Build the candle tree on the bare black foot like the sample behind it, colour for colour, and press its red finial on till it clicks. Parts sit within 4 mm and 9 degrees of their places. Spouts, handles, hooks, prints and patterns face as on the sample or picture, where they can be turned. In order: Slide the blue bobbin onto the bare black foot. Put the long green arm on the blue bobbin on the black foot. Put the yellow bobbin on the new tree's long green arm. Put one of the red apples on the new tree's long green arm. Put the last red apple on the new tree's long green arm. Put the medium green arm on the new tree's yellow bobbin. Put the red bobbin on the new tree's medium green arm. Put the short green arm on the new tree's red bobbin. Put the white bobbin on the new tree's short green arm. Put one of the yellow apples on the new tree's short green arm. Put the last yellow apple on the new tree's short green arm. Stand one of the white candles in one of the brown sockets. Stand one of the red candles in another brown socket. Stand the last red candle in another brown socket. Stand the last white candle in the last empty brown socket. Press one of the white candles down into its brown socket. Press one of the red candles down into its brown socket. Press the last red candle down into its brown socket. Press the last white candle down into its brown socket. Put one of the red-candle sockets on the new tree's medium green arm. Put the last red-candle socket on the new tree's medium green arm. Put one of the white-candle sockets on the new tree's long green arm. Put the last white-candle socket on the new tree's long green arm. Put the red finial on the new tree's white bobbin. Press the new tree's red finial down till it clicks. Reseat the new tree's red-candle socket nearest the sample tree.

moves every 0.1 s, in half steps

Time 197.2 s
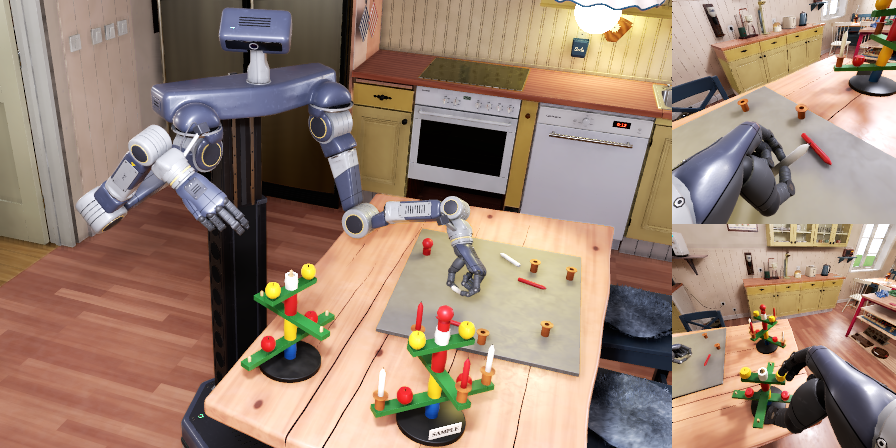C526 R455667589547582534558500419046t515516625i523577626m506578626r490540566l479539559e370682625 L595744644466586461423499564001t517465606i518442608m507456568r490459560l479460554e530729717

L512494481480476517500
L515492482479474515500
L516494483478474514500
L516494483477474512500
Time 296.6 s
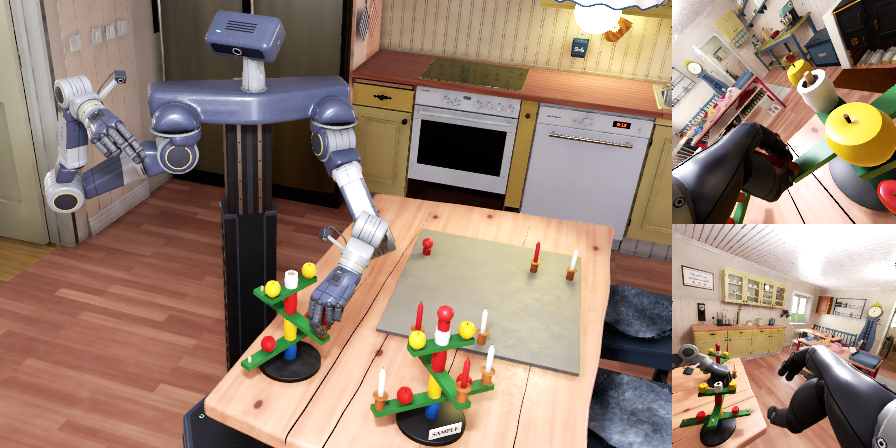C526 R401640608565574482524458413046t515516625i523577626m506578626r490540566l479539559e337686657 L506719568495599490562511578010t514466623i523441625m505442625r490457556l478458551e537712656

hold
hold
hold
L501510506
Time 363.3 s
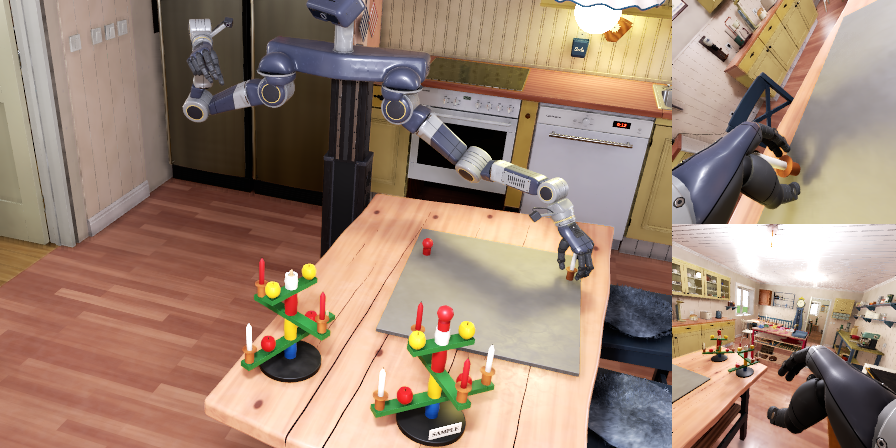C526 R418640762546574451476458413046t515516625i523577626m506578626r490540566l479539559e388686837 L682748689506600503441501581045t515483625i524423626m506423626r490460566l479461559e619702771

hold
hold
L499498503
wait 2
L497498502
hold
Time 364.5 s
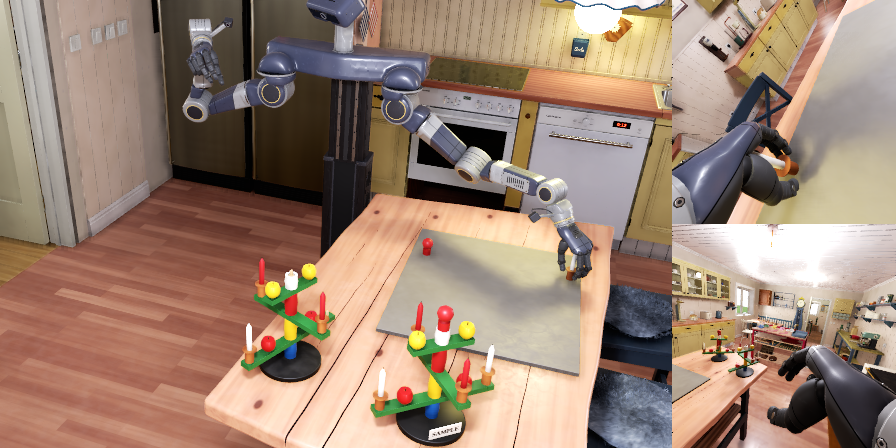C526 R418640762546574451476458413046t515516625i523577626m506578626r490540566l479539559e388686837 L682748689506600503442501581030t515475625i524431626m506430626r490460566l479461559e619703772

Lt500489500i500507500m500511500
Lt500496500i500506500m500506500
Lt500499499i499503499m500501499
Lt501488496i499507498m500506497r500499499l500500499
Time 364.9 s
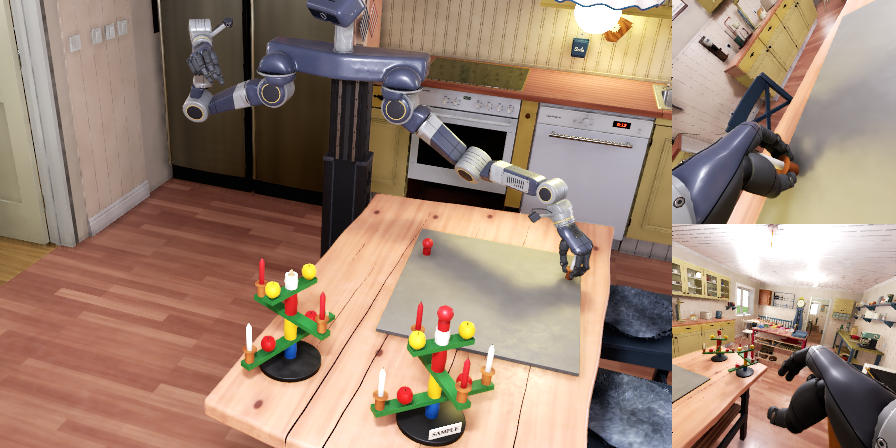C526 R418640762546574451476458413046t515516625i523577626m506578626r490540566l479539559e388686837 L682748689506600503442501581015t515469625i524440626m506438626r490460566l479461559e619703772

Lt502478492i498510496m499510495r500500497l501500497
Lt503477491i498510496m499511495
Lt502480493r500500497l501499497
Lm500512495r500500497l500500498
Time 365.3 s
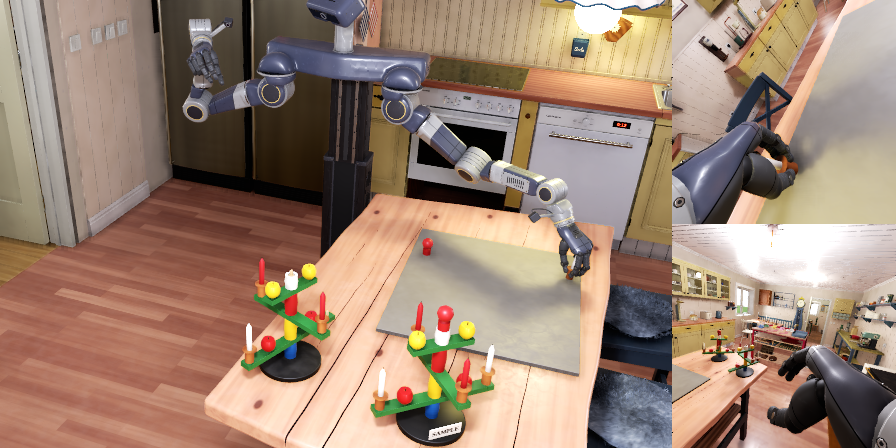C526 R418640762546574451476458413046t515516625i523577626m506578626r490540566l479539559e388686837 L682748689506600503442501581010t516465624i523442625m505438625r490460563l479461556e619703772

Ll500500498
Lt501481493r500500497l500500498
L497488499e505492504
L492468498500504500500t501482493i499507498r500499497l500499498
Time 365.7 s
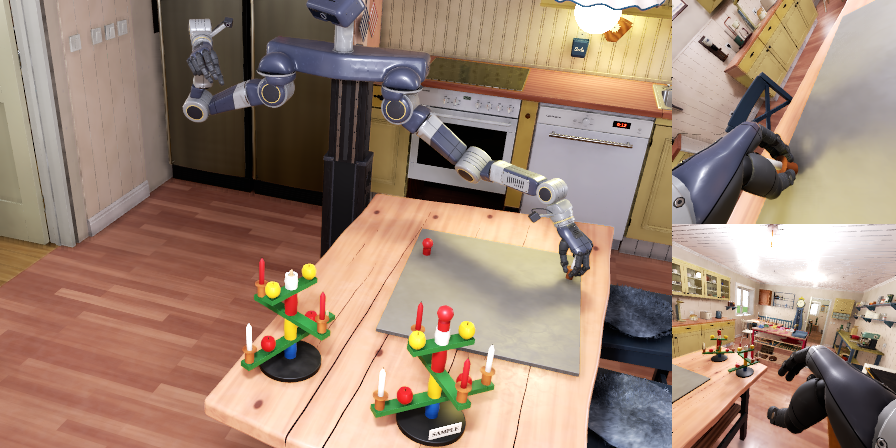C526 R418640762546574451476458413046t515516625i523577626m506578626r490540566l479539559e388686837 L682747689506600503442501581010t515465624i523443625m506438625r491460559l479460554e619702772

L471464487500512500500
L441476468499524498500
L419488456501534497500t500483494r499499498l500499498
L412492455501538497500
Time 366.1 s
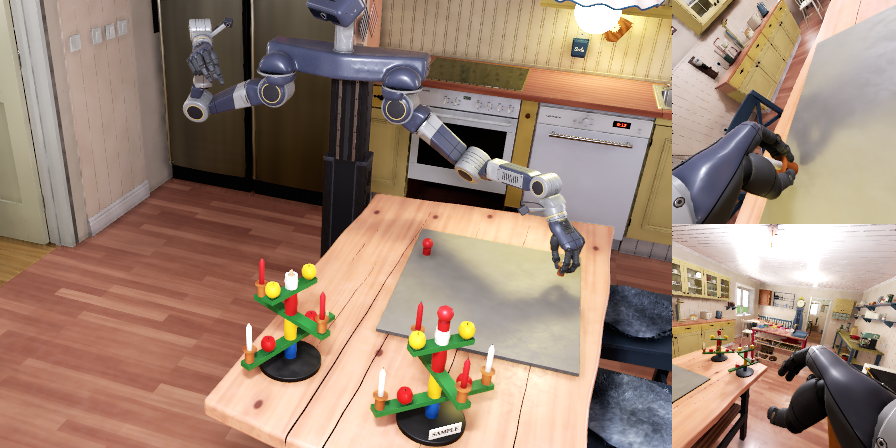C526 R418640762546574451476458413046t515516625i523577626m506578626r490540566l479539559e388686837 L671742682508600502456502590010t515465624i524442625m506438626r490459557l479459552e618703772

L410492456500538500500
L412490460500538500500t500485495i498506498m500511495r500498499e494504490
L412492463500538500500e495502489
L411492465499536498500t500485495i499506498e492506486
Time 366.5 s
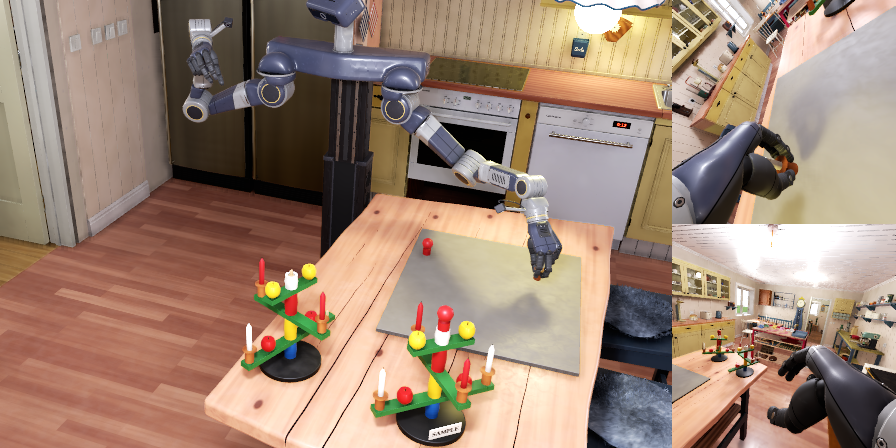C526 R418640762546574451476458413046t515516625i523577626m506578626r490540566l479539559e388686837 L651740673509600500484502599010t515465624i523443625m506438626r490457556l478459551e616705770

L412492467499536498500e491504485
L410490468500538500500
L411490470500538500500
L411490472499538498500
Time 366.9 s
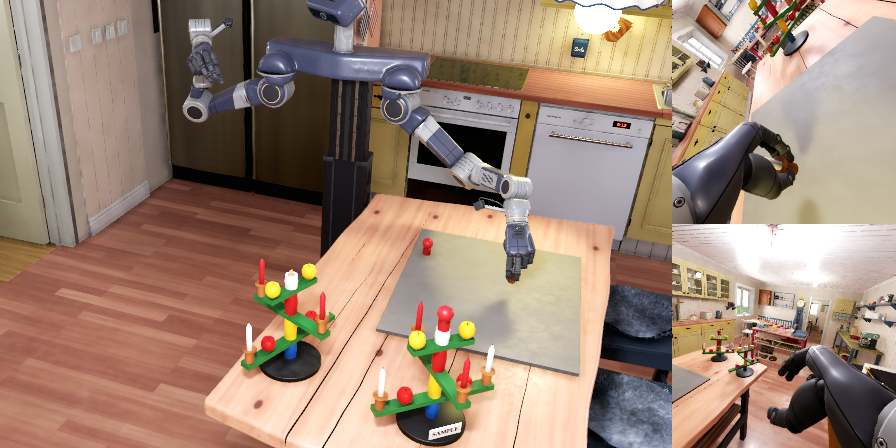C526 R418640762546574451476458413046t515516625i523577626m506578626r490540566l479539559e388686837 L631739665510599497513502599010t515466624i524443625m506438625r490457556l478459551e614706765

L412490474497538499500
L412492479497536499500t500486495i498505498
L411492481500536500500e493494476
L410492482500538500500e493492474
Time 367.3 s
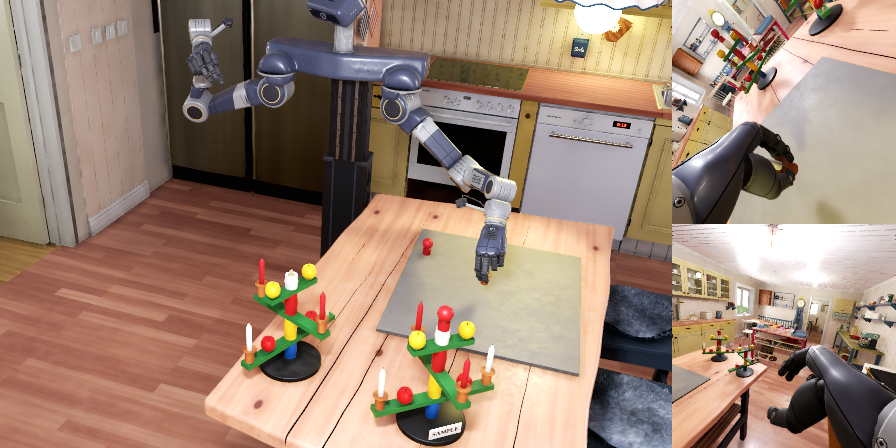C526 R418640762546574451476458413046t515516625i523577626m506578626r490540566l479539559e388686837 L611737660510599493541502591010t515466624i524443625m506438625r490457556l478459551e612706760

L411490484497538499500t500484494e490494471
L410490487497538499500
L411490489498536501500t500483494i499506498m500512494
L410492491498536501500
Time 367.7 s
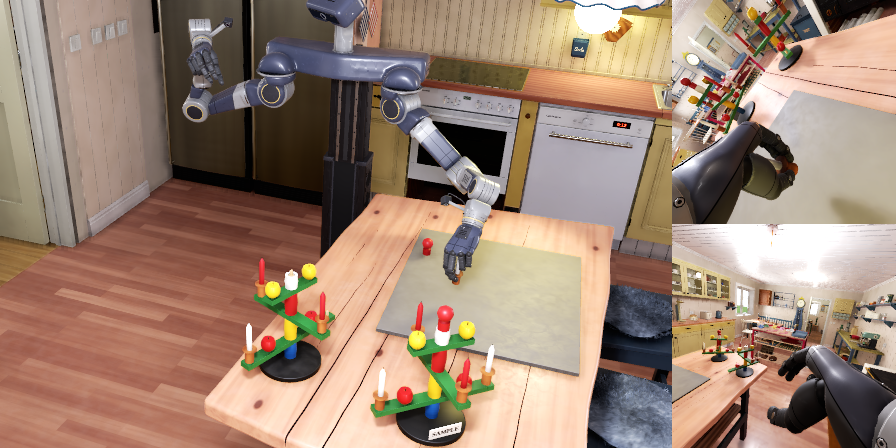C526 R418640762546574451476458413046t515516625i523577626m506578626r490540566l479539559e388686837 L593736657509599489563503578010t514465624i523443625m506438625r490457556l478459551e609705754

L410492494500538500500
L410492494497538499500
L409490497497536499500t501482494e479488466
L408490500498536501500m499513494e478484464
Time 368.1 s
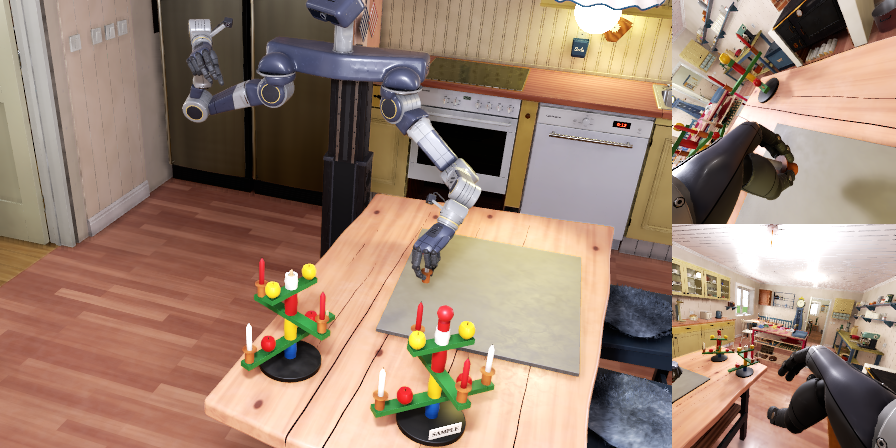C526 R418640762546574451476458413046t515516625i523577626m506578626r490540566l479539559e388686837 L570734655505599486584503554010t514465624i524443625m506438625r490457556l478459551e604703746

L410492503498538501500e474486462
L412492505498538501500
L410490506498536501500
L409490508498536501500t500484494
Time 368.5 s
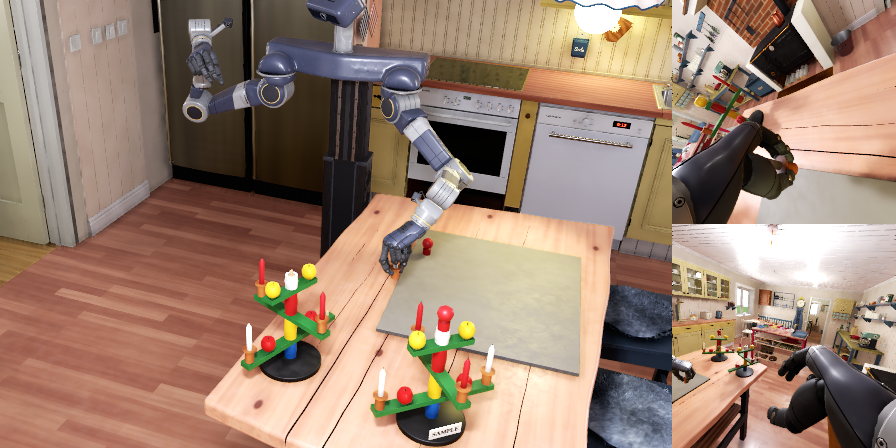C526 R418640762546574451476458413046t515516625i523577626m506578626r490540566l479539559e388686837 L549732655501599484596504528010t515465624i524443625m505438625r490457556l478459551e597700738

L408492511498538501500
L410492513498538501500e458480462
L409492516498536501500e457478463
L408490518498536501500
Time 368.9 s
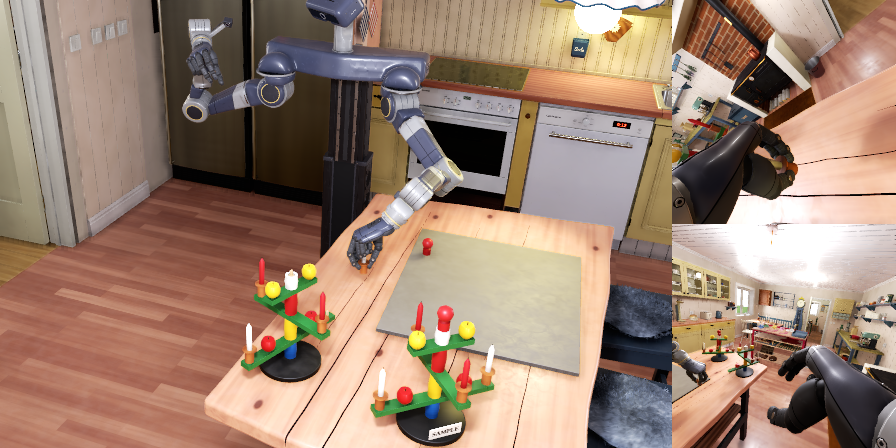C526 R417640762546574451476458413046t515516625i523577626m506578626r490540566l479539559e388686837 L528731658496599483600504499010t514465624i524443625m505438625r490457556l478459551e588697730

L408490518498538501500
L409490520497538502500
L409492523498536501500
L408492526498536501500
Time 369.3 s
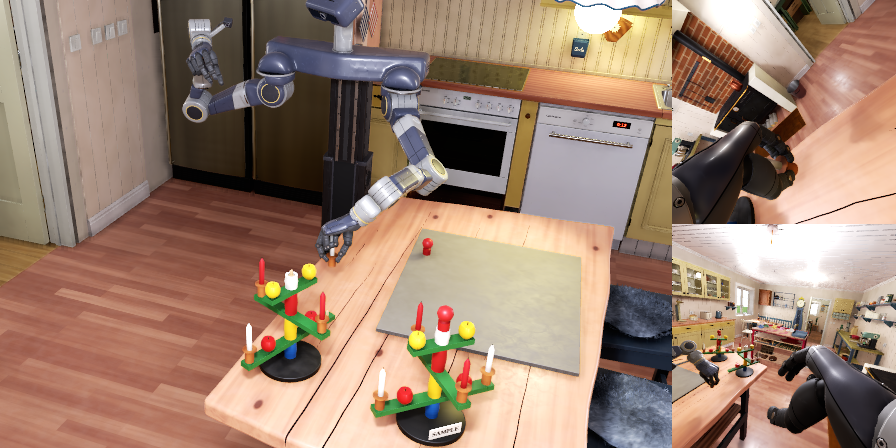C526 R417640762546574451476458413046t515516625i523577626m506578626r490540566l479539559e388686837 L507729662490598484595505471010t514465624i524443625m505438625r490457556l478459551e575693724

L409490527499536503500
L413492530499536503500e428468478
L427492526498530501500
L449494520498522501500t500482494
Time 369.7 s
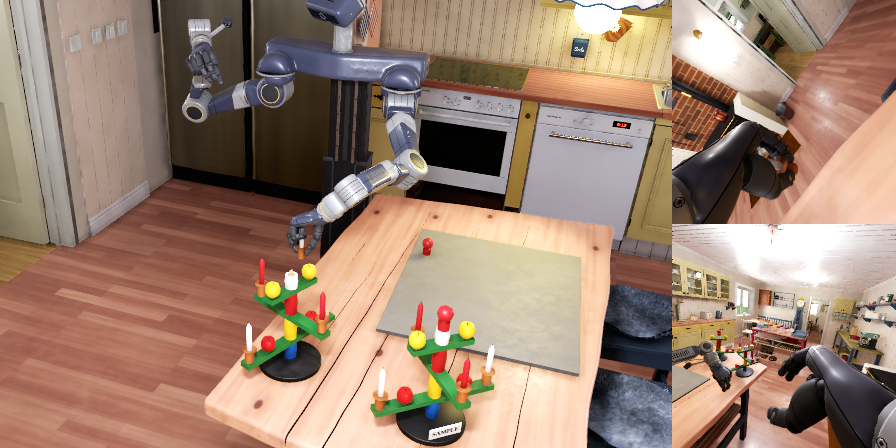C526 R417640762546574451476458413046t515516625i523577626m506578626r490540566l479539559e388686837 L488727668486598487584505447010t514465624i524443625m505438625r490457556l478459551e559687719

L471496513499512503500t500483494
L490498506
L502498503500500500500
hold
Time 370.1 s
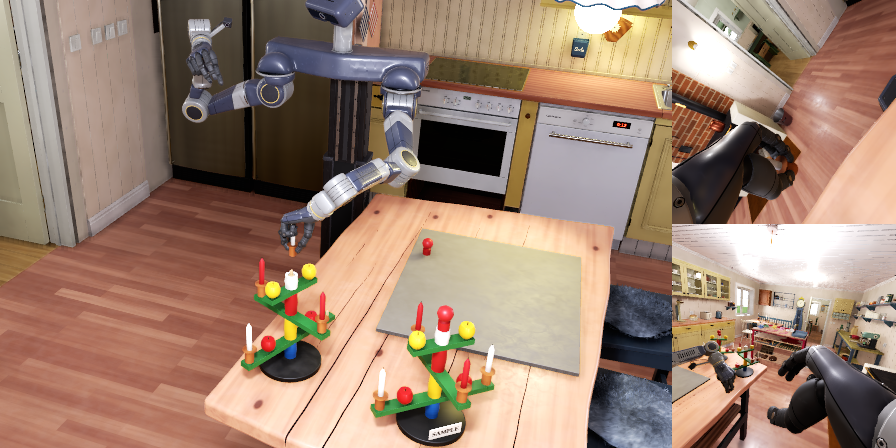C526 R417640762546574451476458413046t515516625i523577626m506578626r490540566l479539559e388686837 L483727670484598487581506442010t514465624i524443625m505438625r490457556l478459551e555686719

hold
hold
hold
L505500501
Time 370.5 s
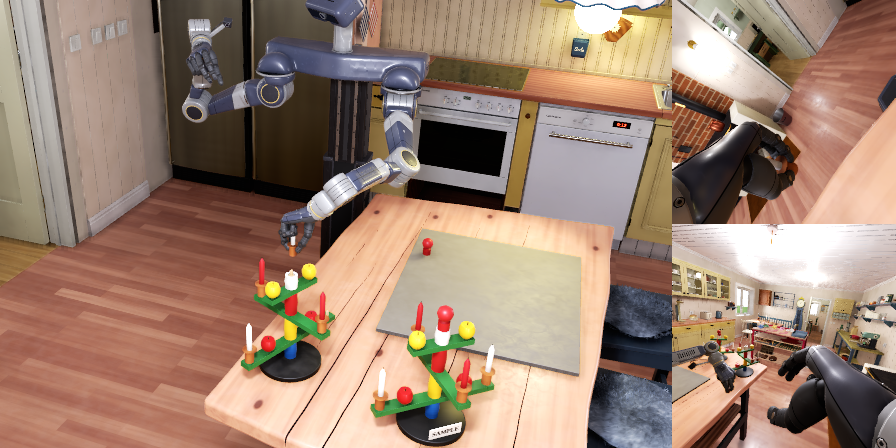C526 R417640762546574451476458413046t515516625i523577626m506578626r490540566l479539559e388686837 L483727670484598487581505442010t514465624i524443625m505438625r490457556l478459551e555686719

hold
hold
hold
hold
B501499501
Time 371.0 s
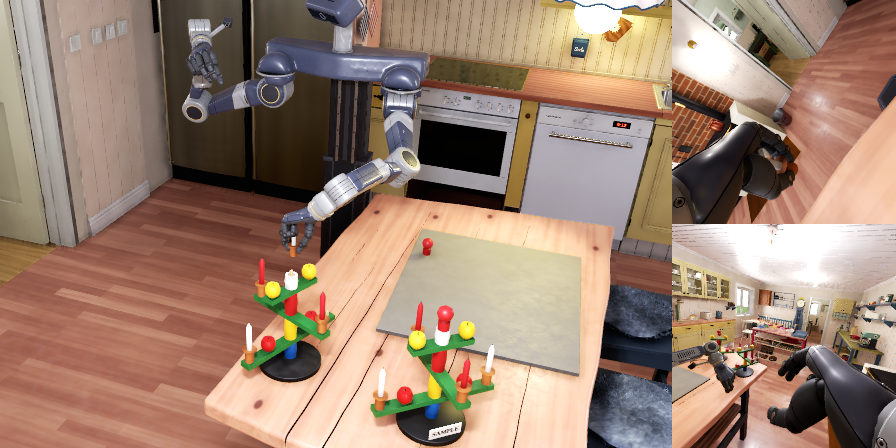C526 R417640762546574451476458413046t515516625i523577626m506578626r490540566l479539559e388686837 L484727669484598487581506442010t514465624i524443625m505438625r490457556l478459551e555686719

B504494507
B510487515
B516480522
B521474529
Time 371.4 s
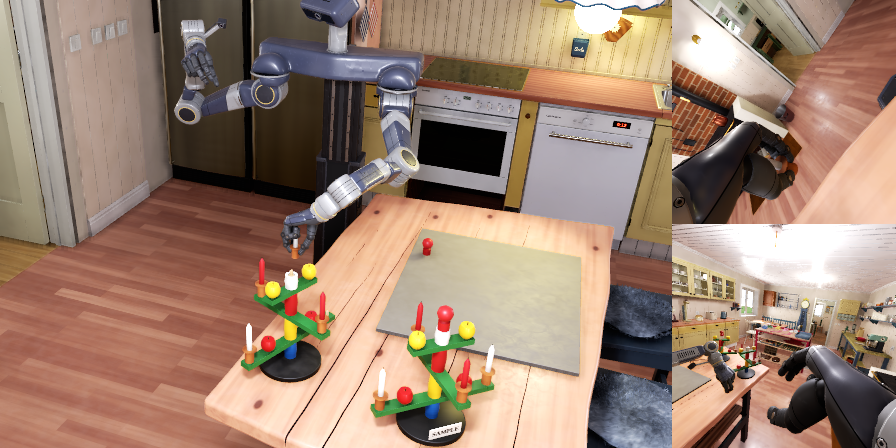C526 R414639754548574454481457412046t515516625i523577626m506578626r490540566l479539559e382686830 L485727665485598486584506446010t514465624i524443625m505438625r490457556l478459551e553686718

B525468536
B530463542
B534458547
B537455552
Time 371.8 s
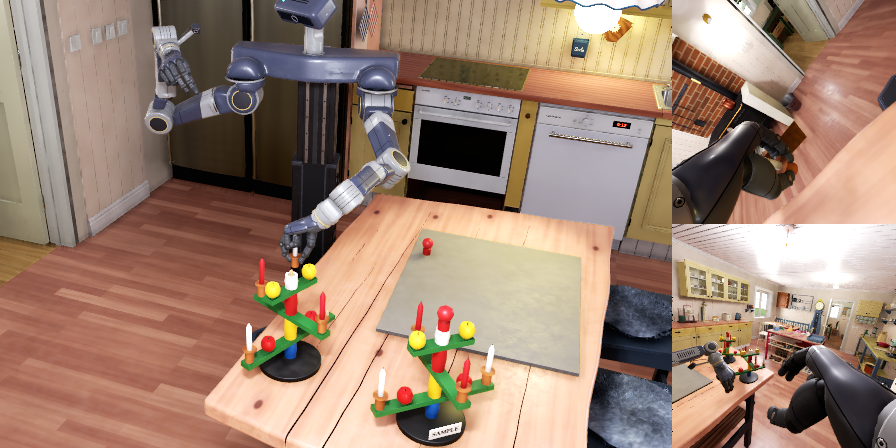C526 R403640732554574461493458410046t515516625i523577626m506578626r490540566l479539559e363686804 L486727653487598484591506458010t514465624i524443625m505438625r490457556l478459551e548685715

B539452556
B542450558
B543448560
B544448561
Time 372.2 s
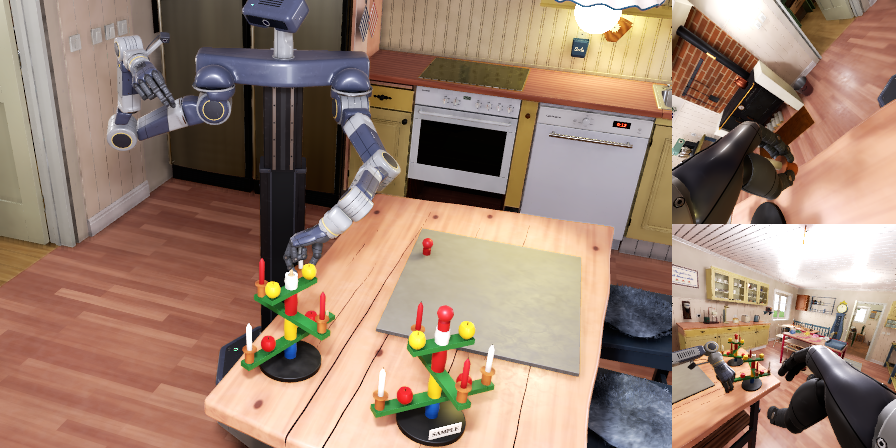C526 R395640700561574471509458410046t515516625i523577626m506578626r490540566l479539559e343686765 L491727638490598482597505476010t514465624i524443625m505438625r490457556l478459551e541686711

B544448561
B543449560
B541450557
B539453554
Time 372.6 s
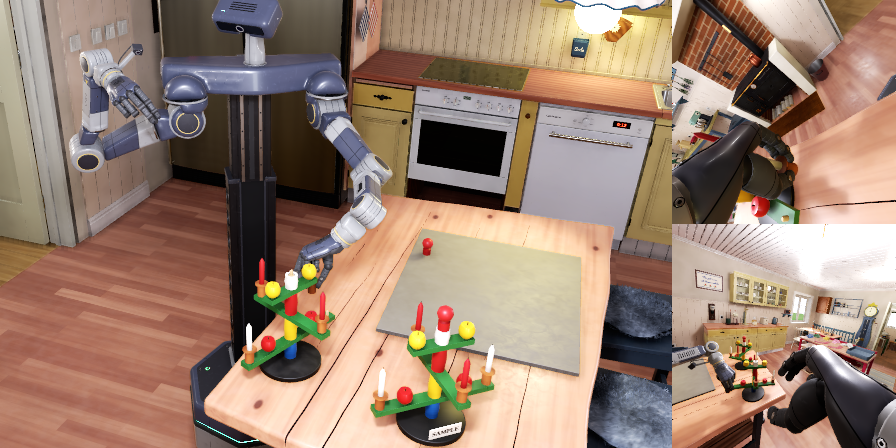C526 R393640668565574483525458413046t515516625i523577626m506578626r490540566l479539559e330686721 L499727624493598481600506494010t514465624i524443625m505438625r490457556l478459551e534686705

B536456550
B532461546
B528465540
B523471534
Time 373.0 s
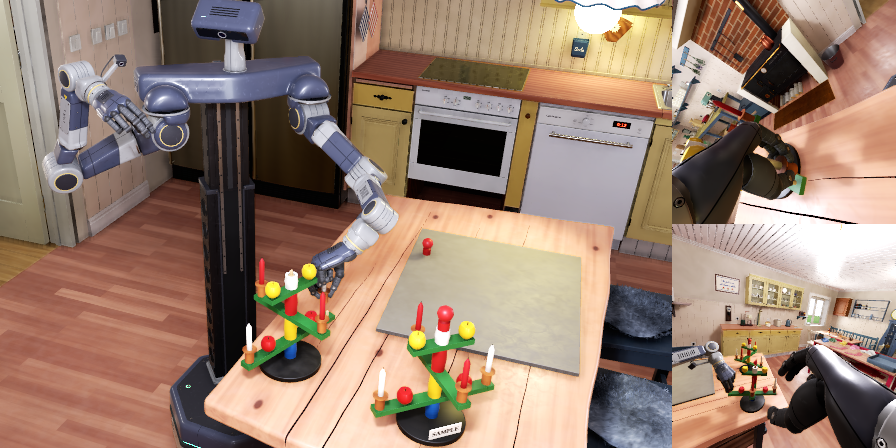C526 R396640643567574492537458417046t515516625i523577626m506578626r490540566l479539559e326686686 L506727614496598480600506507010t514465624i524443625m505438625r490457556l478459551e531686699

B518476527
B513483520
B509489512
hold
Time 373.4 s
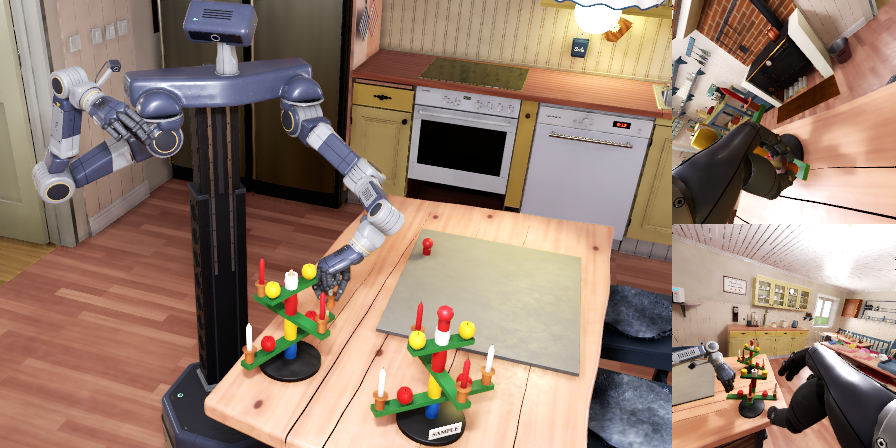C526 R398640634567574496541458419046t515516625i523577626m506578626r490540566l479539559e326685671 L510727611497598480599506512010t514465624i524443625m505438625r490457556l478459551e529686697

Lt500484494i499505498m500514493
hold
hold
hold
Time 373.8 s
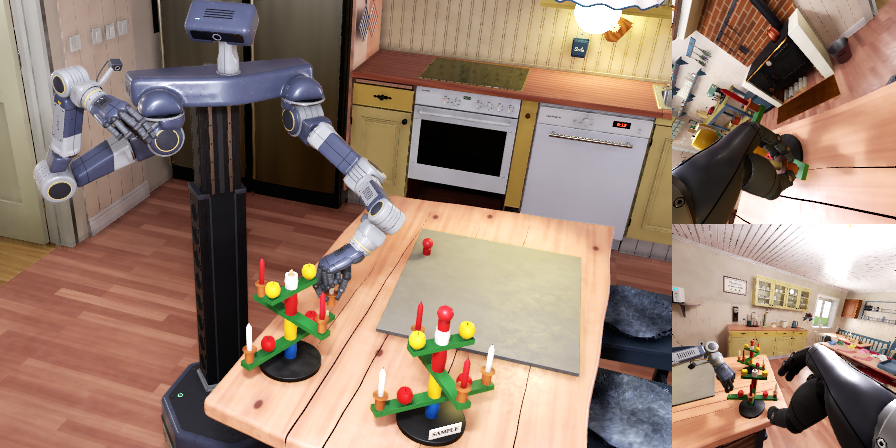C526 R398640635567574495541458419046t515516625i523577626m506578626r490540566l479539559e326686671 L510727612497598480599506512010t514466624i524443624m505438625r490457556l478459551e529686696

Lt500481493m500514493
hold
hold
hold
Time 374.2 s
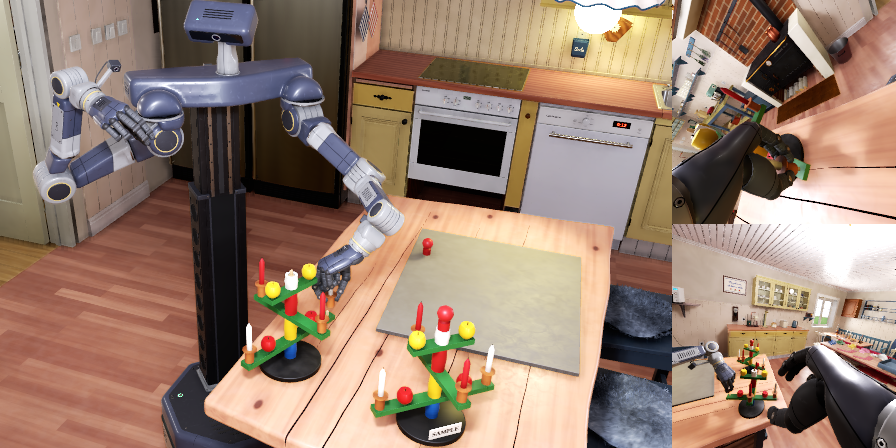C526 R398640635567574495541458419046t515516625i523577626m506578626r490540566l479539559e326686670 L509727611497598480599505512010t514466624i524443624m506438625r490457556l478459551e529686696

hold
L493508497501500502500
L488514488
L490510492501502502500
